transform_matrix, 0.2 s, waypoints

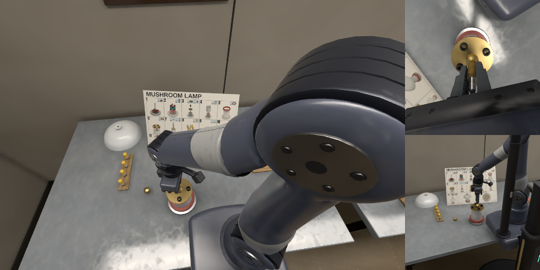R 246 203 179, 0 0 -100, -97 25 0, 15. Base. Head -7 53. Camera 14 145 750, 60 -7 -80, -12 -99 0
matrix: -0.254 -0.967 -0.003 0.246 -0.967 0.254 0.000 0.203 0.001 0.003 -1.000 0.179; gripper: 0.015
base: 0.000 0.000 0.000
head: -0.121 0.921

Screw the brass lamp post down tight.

matrix: -0.689 -0.725 -0.006 0.246 -0.725 0.689 -0.008 0.203 0.010 -0.001 -1.000 0.178; gripper: 0.000
